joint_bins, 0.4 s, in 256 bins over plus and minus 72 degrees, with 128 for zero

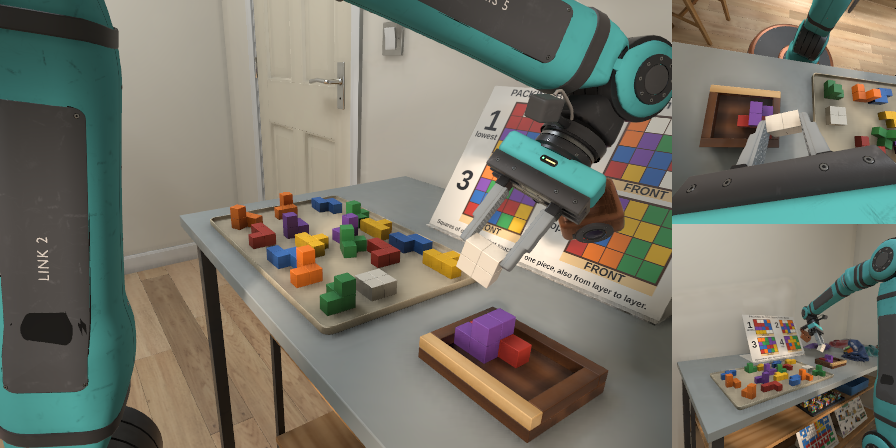R joints 34 2 109 -4 107 -37, 436 -274 120, -55 29 -78, 4 95 32, 42. Camera -19 -463 321, 68 64 -35, 68 -73 0

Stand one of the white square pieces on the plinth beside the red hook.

129 133 126 116 131 149 75
